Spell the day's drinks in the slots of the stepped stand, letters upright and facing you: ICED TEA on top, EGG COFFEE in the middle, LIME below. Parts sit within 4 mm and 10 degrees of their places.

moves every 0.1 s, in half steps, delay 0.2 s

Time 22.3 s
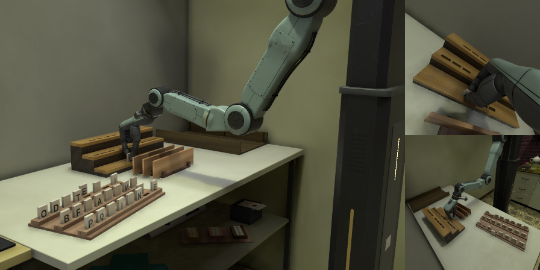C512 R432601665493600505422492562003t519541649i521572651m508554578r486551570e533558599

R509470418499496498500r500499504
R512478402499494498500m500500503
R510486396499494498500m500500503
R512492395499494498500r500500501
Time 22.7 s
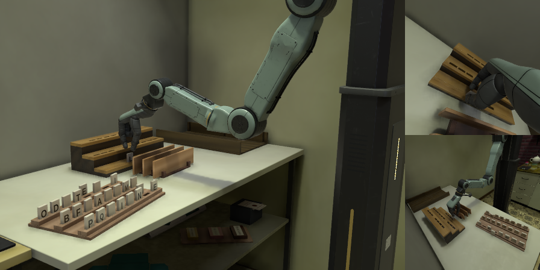C512 R434593653493600505421492560007t519538649i521575651m508552583r487549578e536561593

R512494395499494498500m500500503
R511496393499494498500m500500503
R512498395499492498500
R512500395496492498500m500501502
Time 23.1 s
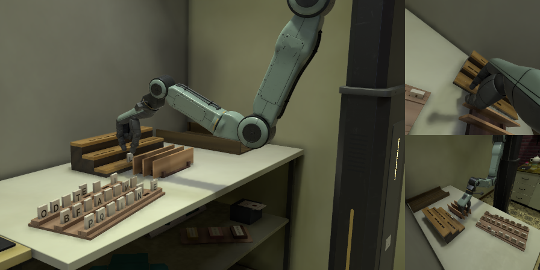C512 R436591630493600505418492557007t520537649i521575651m508552586r486548579e543565583

R512502395496494498500
R511504393499494498500
R509504394499494498500
R512506395497494499500
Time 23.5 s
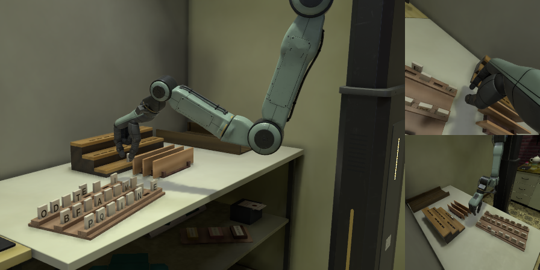C512 R439590607494600504415493553008t520537649i521575651m508553589r486548580e549567576

R513508397497494499500
R511508398497492499500
R510510396497492499500
R510514396499494498500
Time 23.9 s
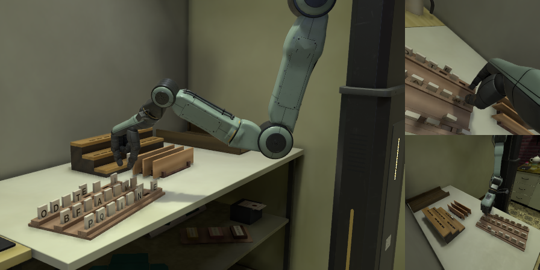C512 R442592581494600504413493548008t520537649i521575651m508553589r486548580e554569570

R512516400499494498500
R512520407497494499500
R510522419497496499500
R506524443
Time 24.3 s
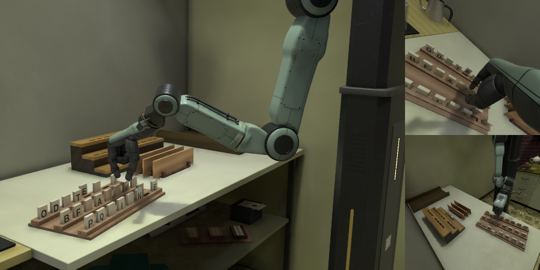C512 R444594561495600503411494545008t520537649i521575651m508553589r486548580e555569566

R502522468499498498500
R502514487
hold
hold
